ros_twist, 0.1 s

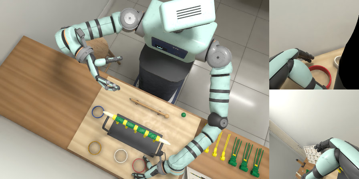R 450 -95 1310, -36 93 -8, 92 34 -16, 81, tips 13 -10 103, 18 89 104, 3 90 105. L 707 115 839, -5 -71 -70, -99 13 -7, 81, tips 13 10 103, 18 -89 104, 3 -90 105. Base. Camera 646 60 1895, -27 -13 -95, -43 90 0

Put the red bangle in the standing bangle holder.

right_twist: {linear: {x: 0.000, y: 0.000, z: 0.000}, angular: {x: 0.00, y: 0.00, z: 0.00}}
right_gripper: {position: 0.081}
right_thumb: {thumb_x: 0.000, thumb_y: 0.000, thumb_z: 0.000}
right_index: {index_x: 0.000, index_y: 0.000, index_z: 0.000}
right_middle: {middle_x: 0.000, middle_y: 0.000, middle_z: 0.000}
left_twist: {linear: {x: -0.005, y: -0.003, z: -0.042}, angular: {x: 0.00, y: 0.00, z: 0.00}}
left_gripper: {position: 0.080}
left_thumb: {thumb_x: 0.000, thumb_y: 0.000, thumb_z: 0.000}
left_index: {index_x: 0.000, index_y: 0.000, index_z: 0.000}
left_middle: {middle_x: 0.000, middle_y: 0.000, middle_z: 0.000}
cmd_vel: {linear: {x: 0.000, y: 0.000}, angular: {z: 0.00}}
